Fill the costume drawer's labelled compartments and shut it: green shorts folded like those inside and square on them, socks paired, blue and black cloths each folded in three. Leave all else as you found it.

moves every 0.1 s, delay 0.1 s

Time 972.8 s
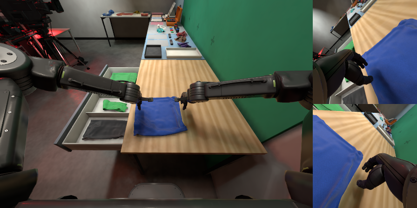C548 R538612349500600498502502600033t512517604i517562605m504562605r490562602l477564591e601537294 L477612347500600498508498400032t513483604i517438605m503438606r489438602l477436592e415531301 E500548

R490507459496493500500 L504507455496502500500e497501499
R490506459496493500500 L504507454496502500500e498501500
R490506459496493500500 L504506453496502500500e500503501
R491506461497494500500 L504506456496502500500e502503502
R494504473498496500500 L502504470
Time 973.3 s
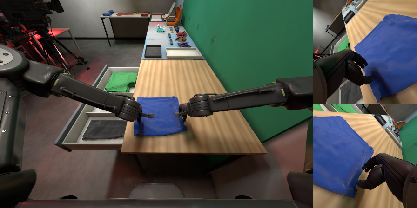C548 R534615328501600492490508599033t512517604i517562605m504562605r490562602l477564591e603538293 L479615325500600492505492400032t513483604i517438605m503438606r489438602l477436592e414531300 E500548

L501502486
hold
hold
hold
R497504496500499500500 L498504495500501500500
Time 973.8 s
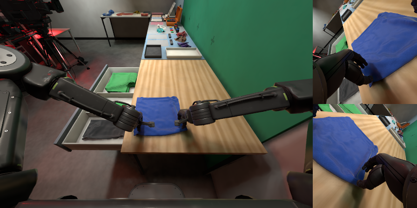C548 R532616322501599490487510599033t512517604i517562605m504562605r490562602l477564591e603539293 L480616317500599490503490401032t513483604i517438605m503438606r489438602l477436592e415532301 E500548

R495509494 L496509491
R493513492500498500500 L494513488500502500500
R493513492 L493514488
R495514494 L495514491
R498514496 L498514495
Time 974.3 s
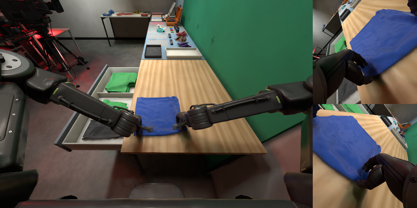C548 R530620320502599490485510598033t512517604i517562605m504562605r490562602l477564591e602541295 L478620314500599490502490401032t513483604i517438605m503438606r489438602l477436592e414535301 E500548

R499514498 L499514498
R500513499 L499514499
R500509499 L499509499
hold
hold
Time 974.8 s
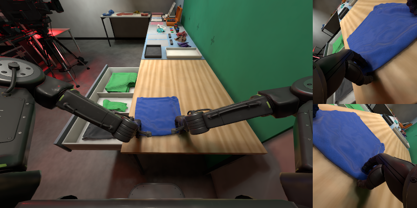C548 R530626319501599490485510598033t512517604i517562605m504562605r490562602l477564591e601546296 L477627313500599489501489401032t513483604i517438605m503438606r489438602l477436592e414540302 E500548

L500500499
Le502498501
L500500499
Lm501500499
hold
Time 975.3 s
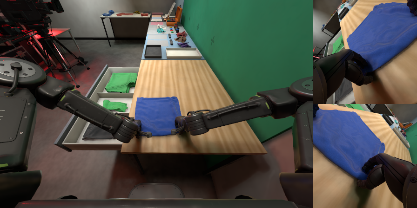C548 R530627319501599490485510598033t512517604i517562605m504562605r490562602l477564591e601546296 L477627313500599490501490401032t513483604i517438605m503439605r489438602l477436592e414540302 E500548

R499500499t500503500i500497500m500497500r500497500l500496500 Lt500497500i500503500m500504500r500504500l500504500
Rt500505500i500495500m500495500r500495500l500495500 L500501499t500495500i500505500r500506500l500505500
R500501499t500505500i500495500l500495500 L500501500m500504500l500505500
Rt500504500i500495500m500495500r500495500l500495500 L500501501t500496500i500505500m500505500r500506500l500505500
Rt500504500i500495500m500495500r500495500l500495500 Lt500496500i500505500r500506500l500505500
R500500499t500504500i500495500m500495500r500495500l500495500 L500501501i500505500m500504500r500506500l500505500
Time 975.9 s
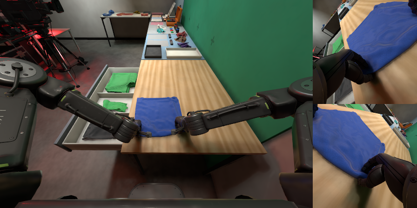C548 R530627319501599490485510598022t513522604i517556605m504557605r490557602l477558591e600547296 L477627313500599490501490401022t513478604i517444605m504444605r489445602l477442592e414540303 E500548

Rt500504500i500495500m500495500r500495500l500496500 Lt500496500i500505500m500505500r500506500l500505500
Rt500504500i500495500m500495500r500495500l500496500 L500501501t499496500i500505500r500506500l500505500
Rt500504500i500494500m500495500r500495500l500496500 Lt499496500i500505500m500504500r500506500l500505500
Rt500505500i500494500m500495500r500495500l500496500 L499500501t500495500i500505500m500505500r500506500l500505500
Rt500505500i500494500m500495500r500495500l500496500 Lt500495500i500505500r500506499l501505500
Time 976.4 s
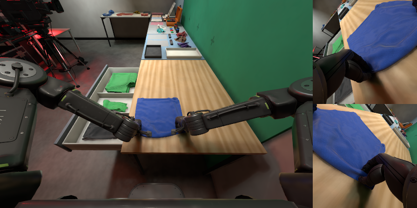C548 R530627319501599490485510598009t513527605i517549606m504549605r489549602l477551591e600547296 L477628314500599490501490401010t512473605i517451605m504450605r489454603l476450592e414540303 E500548

Rt500505500i500494499m500495500r500495500l500496500 L500500501t500494500i500506500m500505500r500506499l501506500
Rt500505500i500493498m500495500r500495500l500495500 L500501501t500493499i500506499m500505500l500505500
Rt500506500i500494498m500495500r500495500l500495500 L500501501t500492499i500507498m500505500l500505500
Rm500494499r500495500l500495500 Lm500506499
Rt502520492i499489496m500494496l500496500 Lt501496499m500506500
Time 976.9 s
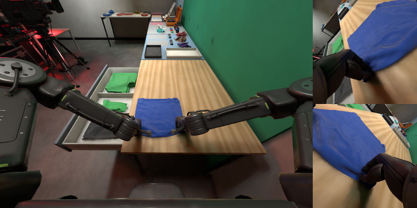C548 R530627319501599490485510598000t513531606i518544606m504543606r489541602l477544592e600547297 L477628315500599489501489401001t512471606i518458605m503456606r489462602l477458592e414540303 E500548

Rt504535482i497481491m501489494 L499500500t502478492i499509496m500505497
Rt506544472i496475487m501486492 Lt504464482i498516492m501509494
Lt506457473i497521488m501511492
Ri496475486
Li497522488
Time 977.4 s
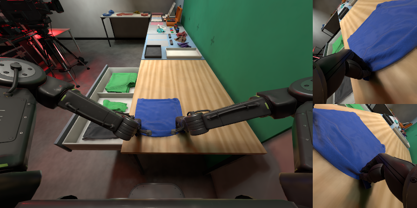C548 R530627319501599490485510598000t513533605i519543606m503540605r489538602l476540592e600547297 L477627315500599489501489401000t513468605i518458605m504459605r489462602l477460592e414540302 E500548

L500501500
hold
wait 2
R500496500 L500497500
R500492500501501500500 L499493501501500500500
R500490500501502500500e498491500 L499490502
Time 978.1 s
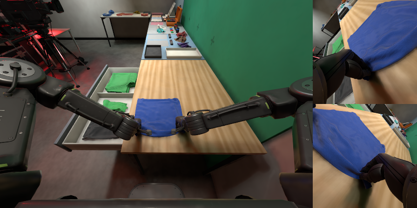C548 R530627319501599490485510598000t513534605i518543606m504540605r489538602l476540592e601546296 L477627315500599489501489401000t513468605i518458605m505459605r489462602l477460592e414540302 E500548

R499489500e499491500 L499488502
R499489500501502499500e498491501 L499488502501500500500
R500488501501502500500 L500487502
R501486501501503500500 L500485503502500500500
R501482501501503500500 L499482504e498486495
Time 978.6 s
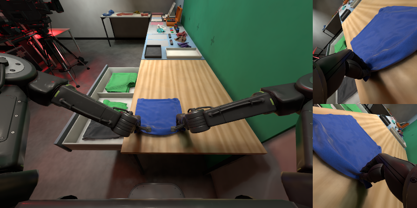C548 R530622320501600491488509599000t513534605i518543606m504540605r489538602l476540592e600543296 L477622317500600491501491400000t513468605i518458605m505459605r489462602l477460592e413536301 E500548

R500480501502503500500 L499480504502500500500e497484494
R500479501502503500500 L499479505502500500500e497484493
R500479502502504500500 L499479505502500500500
R500480502502504500500 L499480505502500500500
R500486501 L500486503
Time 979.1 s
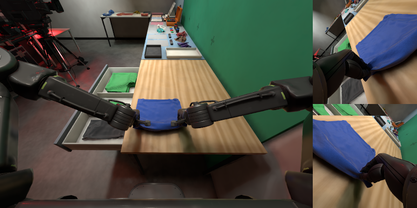C548 R530612321500600494493506600000t513534605i518543606m504540605r489538602l476540592e601538294 L477612319500600494501494400000t513468605i518458605m505459605r489462602l477460592e411530298 E500548

hold
hold
hold
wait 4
R500490502501500500500 L499490502501500500500
R500480504501501500500 L498480504
